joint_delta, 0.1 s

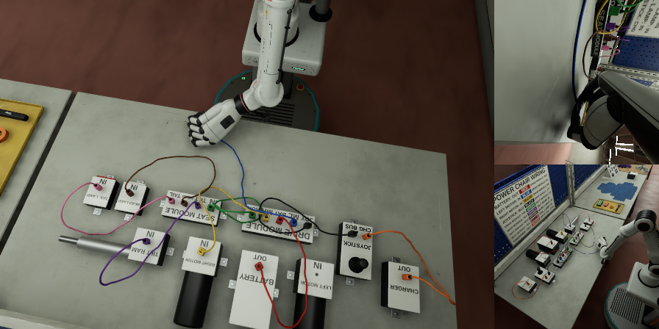R joints -2 25 136 -124 68 72, 492 -218 860, -21 -81 -54, 97 -25 0, 2, tips 24 49 154, 26 82 157, 9 62 93, -14 58 83, -30 58 75. Torso joints 504. Base. Camera 968 47 1790, -37 -6 -93, -18 98 1

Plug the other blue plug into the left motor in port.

R497439498556470445498t502513494i502487493m500500497r500501497l500501497 B500500500
